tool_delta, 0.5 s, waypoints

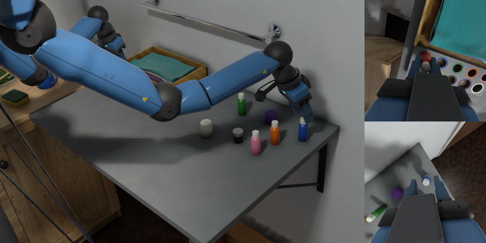R 261 749 1068, 35 93 12, 34 0 -94, 45. L -335 779 1569, 15 97 20, 79 0 -61, 26. Base. Camera 846, -7 57 82, 99 12 0

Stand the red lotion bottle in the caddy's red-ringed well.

R500500500 L499500505500500500494 B500500500
